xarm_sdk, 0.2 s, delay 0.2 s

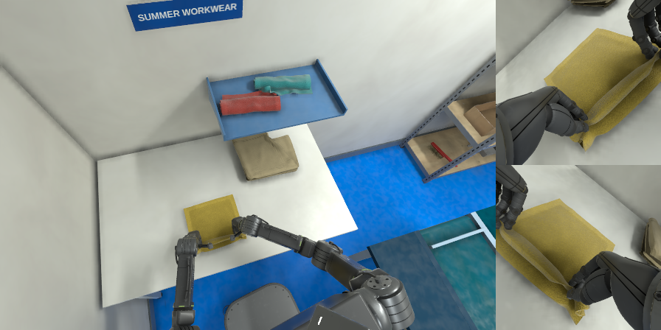R 476 3 32, -29 17 -94, 96 2 -29, 3, tips 13 27 106, 20 41 105, 4 44 105, -11 39 103, -24 40 92. L 493 173 32, -30 -2 -95, -94 20 29, 0, tips 13 -30 106, 19 -43 106, 4 -43 106, -11 -39 103, -24 -40 92. Base. Camera 232 129 1214, 40 -24 -88, -42 -91 6
right.set_servo_cartesian([476.0, 2.8, 31.7, -163.0, -9.5, 88.2])
right.set_gripper_position(32)
right.move_thumb(13.0, 27.0, 105.7)
right.move_index(19.6, 41.4, 105.3)
right.move_middle(4.1, 43.8, 105.3)
right.move_ring(-11.2, 39.1, 102.9)
right.move_little(-23.6, 40.1, 91.8)
left.set_servo_cartesian([492.9, 173.3, 32.3, 163.0, -4.7, -100.6])
left.set_gripper_position(0)
left.move_thumb(12.5, -30.4, 105.9)
left.move_index(19.1, -42.9, 105.8)
left.move_middle(3.7, -43.2, 105.9)
left.move_ring(-11.0, -38.8, 102.6)
left.move_little(-23.6, -39.9, 92.1)
base.move(0.0, 0.0, 0.0)

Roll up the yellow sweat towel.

right.set_servo_cartesian([483.7, 1.2, 32.7, -160.7, -9.3, 87.9])
right.set_gripper_position(0)
right.move_thumb(13.9, 48.5, 97.9)
right.move_index(16.5, 30.5, 100.3)
right.move_middle(4.2, 38.7, 102.8)
right.move_ring(-10.8, 37.8, 102.3)
left.set_servo_cartesian([501.1, 173.4, 33.5, 161.0, -4.7, -100.4])
left.move_thumb(14.4, -52.0, 98.0)
left.move_index(17.0, -33.0, 101.8)
left.move_middle(3.6, -37.7, 103.3)
left.move_ring(-11.0, -38.6, 102.5)
base.move(0.1, -0.2, 0.0)
